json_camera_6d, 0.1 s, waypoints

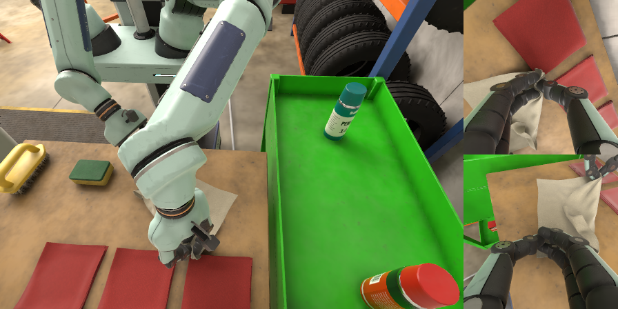R -196 21 635, 63 70 34, -49 70 -52, 0, tips 0 -3 173, 15 4 177, -15 3 175. L -94 199 471, -4 70 72, -59 56 -58, 0, tips 0 3 176, 15 -11 180, -15 -14 174. Camera 1345, -2 -60 -80
{"right": {"position": [-0.196, 0.021, 0.635], "rotation": [0.601, -0.162, -0.783, -0.492, 0.697, -0.521], "gripper": 0.000, "thumb": [0.000, -0.003, 0.173], "index": [0.015, 0.004, 0.177], "middle": [-0.015, 0.003, 0.175]}, "left": {"position": [-0.094, 0.199, 0.471], "rotation": [0.808, 0.446, -0.386, -0.588, 0.561, -0.582], "gripper": 0.000, "thumb": [0.000, 0.003, 0.176], "index": [0.015, -0.011, 0.180], "middle": [-0.015, -0.014, 0.174]}}

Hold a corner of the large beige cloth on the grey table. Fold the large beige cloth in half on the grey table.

{"right": {"position": [-0.196, 0.023, 0.642], "rotation": [0.602, -0.145, -0.785, -0.500, 0.698, -0.512], "gripper": 0.000, "thumb": [0.000, 0.017, 0.161], "index": [0.015, -0.015, 0.167], "middle": [-0.015, -0.015, 0.167]}, "left": {"position": [-0.095, 0.199, 0.472], "rotation": [0.809, 0.445, -0.385, -0.586, 0.556, -0.589], "gripper": 0.000, "thumb": [0.000, -0.023, 0.159], "index": [0.015, 0.019, 0.166], "middle": [-0.015, -0.009, 0.172]}}
